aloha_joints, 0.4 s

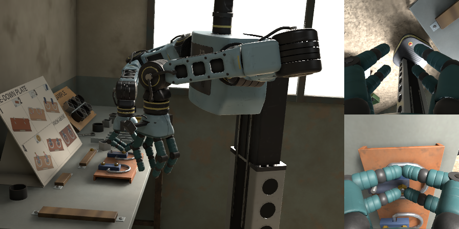R joints 58 60 -87 133 61 -82 -83, 315 -178 34, 0 0 -100, -92 40 0, 0, tips 19 -7 109, 19 7 110, -19 11 110, -19 -9 110. L joints 3 105 -9 132 98 -76 158, 340 336 171, 0 1 -100, 47 -88 -1, 33, tips 19 25 131, 19 -25 131, -19 -25 131, -19 25 131. Torso joints 754. Base. Camera 591 1291 546, -28 -93 -24, -96 28 4
[0.058, 1.837, -0.153, 2.311, 1.704, -1.334, 2.757, 0.30, 0.019, 0.025, 0.131, 0.019, -0.025, 0.131, -0.019, -0.025, 0.131, -0.019, 0.025, 0.131, 1.010, 1.052, -1.525, 2.318, 1.061, -1.437, -1.441, 0.00, 0.019, -0.007, 0.109, 0.019, 0.007, 0.110, -0.019, 0.011, 0.110, -0.019, -0.009, 0.110, 0.754, 0.000, 0.000, 0.000]

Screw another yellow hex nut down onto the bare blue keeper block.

[0.052, 1.834, -0.146, 2.309, 1.702, -1.336, 2.758, 0.30, 0.019, 0.024, 0.131, 0.019, -0.025, 0.131, -0.019, -0.026, 0.131, -0.019, 0.025, 0.131, 0.878, 0.998, -1.416, 2.336, 1.002, -1.515, -0.385, 0.00, 0.019, -0.007, 0.108, 0.019, 0.006, 0.107, -0.019, 0.007, 0.108, -0.019, -0.006, 0.107, 0.754, 0.000, 0.000, 0.000]
